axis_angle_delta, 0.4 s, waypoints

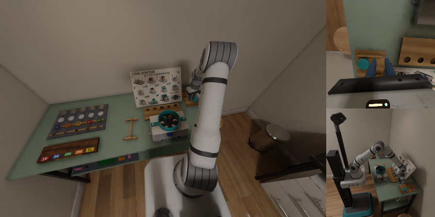R 599 -182 103, 0 0 -100, -21 98 0, 24. Base. Camera 0 139 748, 63 -9 -77, -14 -99 0

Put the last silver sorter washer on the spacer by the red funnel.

position: 12.9 -7.8 -5.1; rotation: -0.06 0.04 -1.00 6.3
base: 0.0 0.0 0.0
